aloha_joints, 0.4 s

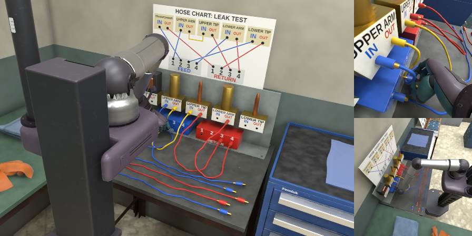R joints -11 90 28 63 90 -60 6, 632 149 27, 45 11 -88, -6 -99 -16, 2, tips 15 34 106, 18 58 108, 7 45 63, -10 43 56, -22 42 51. Torso joints 907. Base. Camera -554 -469 802, 80 36 -47, 44 -90 5
[-0.190, 1.576, 0.483, 1.104, 1.569, -1.039, 0.108, 0.02, 0.015, 0.034, 0.106, 0.018, 0.058, 0.108, 0.007, 0.045, 0.063, -0.010, 0.043, 0.056, -0.022, 0.042, 0.051, 0.907, 0.000, 0.000, 0.000]

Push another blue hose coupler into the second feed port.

[-0.190, 1.574, 0.483, 1.110, 1.568, -1.040, 0.111, 0.00, 0.020, 0.052, 0.096, 0.022, 0.040, 0.096, 0.007, 0.045, 0.062, -0.011, 0.042, 0.056, -0.021, 0.041, 0.051, 0.907, 0.000, 0.000, 0.000]
